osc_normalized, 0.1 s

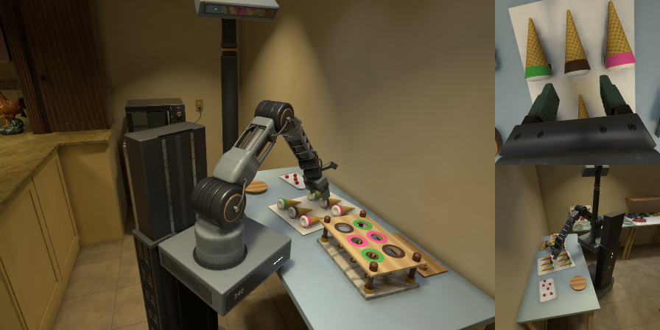R 63 589 950, 13 42 -90, 96 -30 0, 66. Base. Camera 572 -457 1522, -62 69 -37, 74 67 1

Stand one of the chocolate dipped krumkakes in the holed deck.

[0.010, 0.025, -0.064, 0.000, 0.000, 0.000, -0.39, 0.000, 0.000, 0.000]
